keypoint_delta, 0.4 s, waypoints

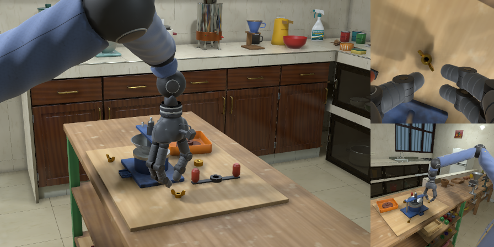R -31 545 1222, 0 100 0, -73 0 -68, 21, tips 0 -22 177, 15 21 178, -15 21 178. Base. Camera 616, 1 30 95, 100 -2 0

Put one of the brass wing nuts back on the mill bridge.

R501533502488500487510500511t500510500i500490500m500492500 B500500500
